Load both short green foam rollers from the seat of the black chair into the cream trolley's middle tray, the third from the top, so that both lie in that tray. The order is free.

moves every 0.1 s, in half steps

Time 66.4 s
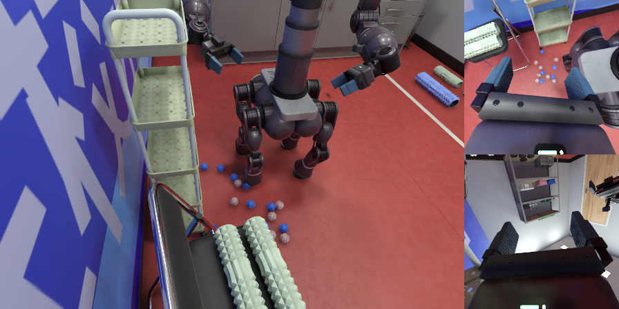C547 R505616462567533433570502571094e460570573 L600633457417554486505532595094e648606550

hold
R501504494502504497500 L501492498
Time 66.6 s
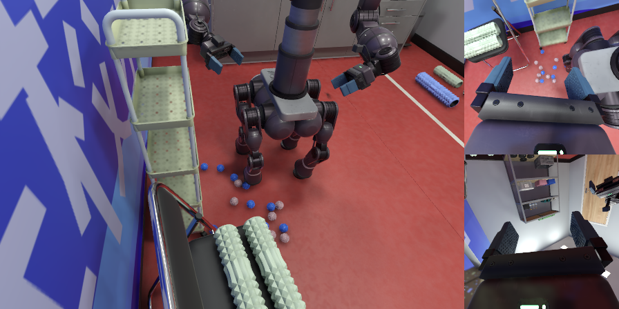C547 R505616462567533433570502571094e460570573 L600633457417554486505532595094e648606550

R504510486506512490500 L506476494
R510520471516526477500 L512454488
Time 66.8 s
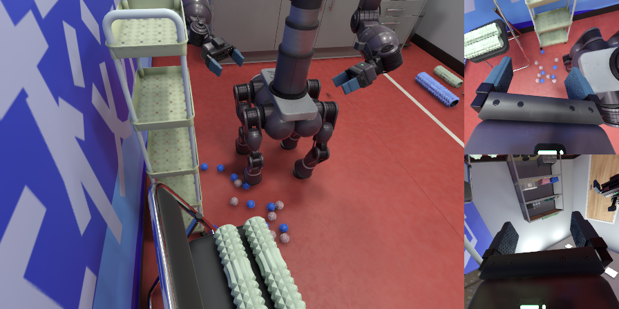C547 R505618460564531430574496567094e461572572 L601630456417554486505532595094e648606550

R516532456523540465500 L518432485
R519540448528548456500 L518432485
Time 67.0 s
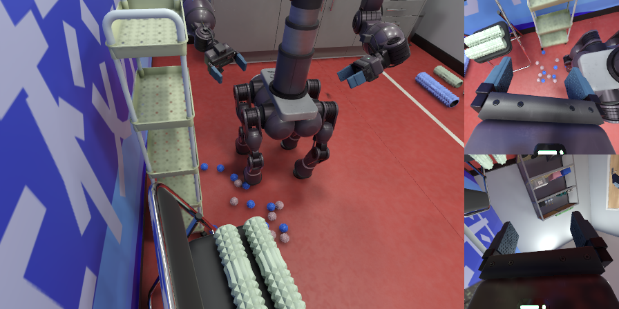C547 R507622455557529423582478553094e463575570 L603622455417554486505532595094e650606548

R521544445528552452500 L514450488
R519544444527556451500 L507472492
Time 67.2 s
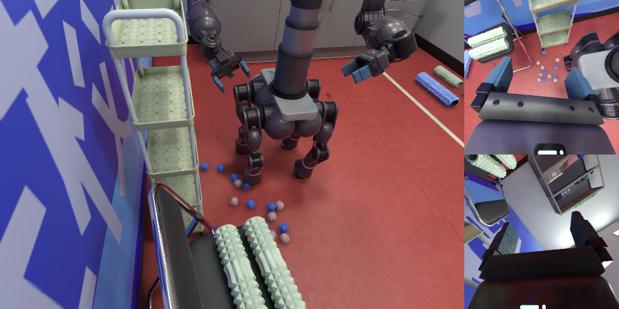C547 R509625450550529418585463538094e466580566 L604618454417554486505532595094e652606546

R517542443527558451500 L502488497
R517538440524560451500
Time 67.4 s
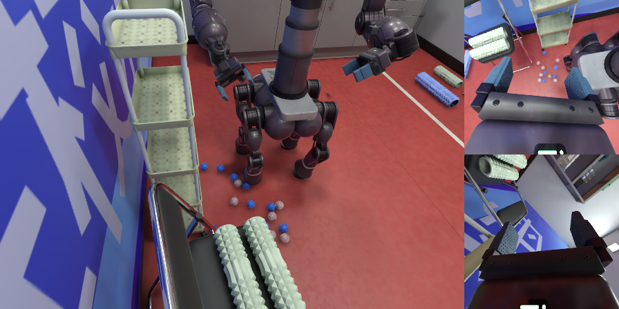C547 R512631443533529410580440510094e469584561 L605617453417554486505532595094e652606545

R515534435522562455500
R517528429520564458500e554554439
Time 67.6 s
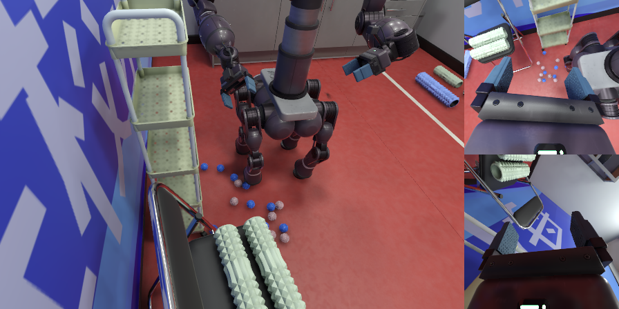C547 R513634435517532407568428487094e472589555 L604617453417554486505532595094e652606545

R515520419520566463500
R517510408520568466500
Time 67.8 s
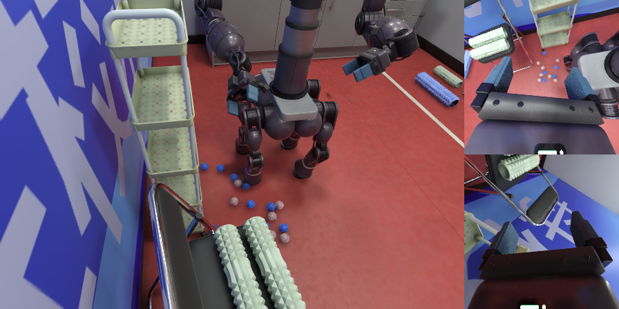C547 R515636426499538408552421467094e479595548 L604617453417554486505532595094e652606545

R519498397521570468500
R522492392519570467500
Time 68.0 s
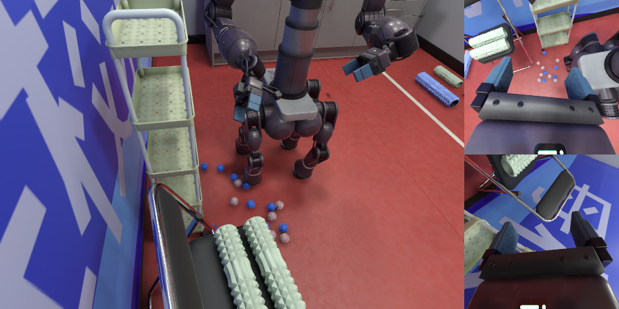C547 R517636415481547414531419450094e490601537 L604617453417554486505532595094e652606545

R527488391518572466500
R529484392511574469500
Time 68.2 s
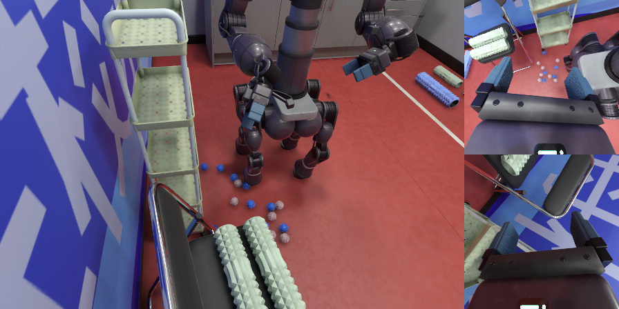C547 R521635403466555424506420440094e505606524 L604617453417554486505532595094e652606545

R532478394503574472500
R535474397495574474500
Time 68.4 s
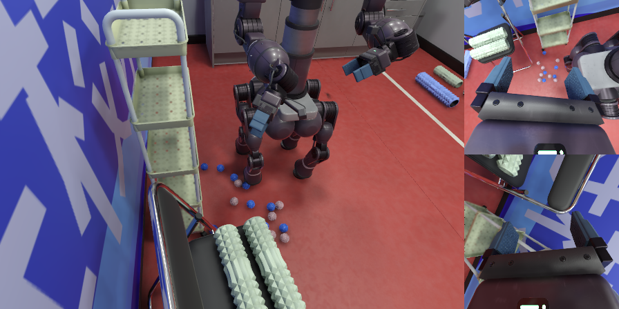C547 R524632391452559435481421442094e520605509 L604617453417554486505532595094e652606545

R536468400488574477500
R534466404483570478500
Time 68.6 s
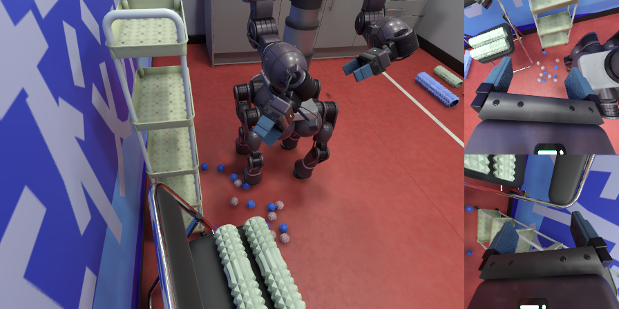C547 R528629381442561447460421453094e532600494 L604617453417554486505532595094e652606545

R530466406482566480500
R526470420485556482500
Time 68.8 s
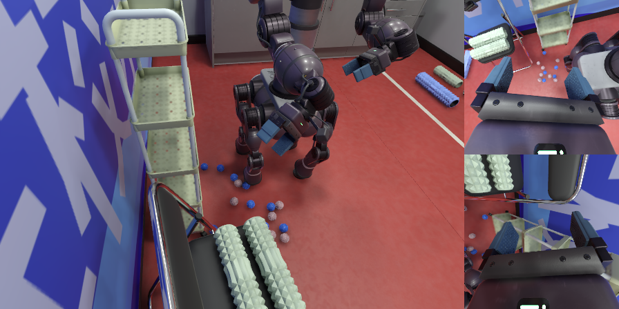C547 R531625371435562457445422470094e539592478 L604617453417554486505532595094e652606545

R522476443490540485500
R513486470494524490500
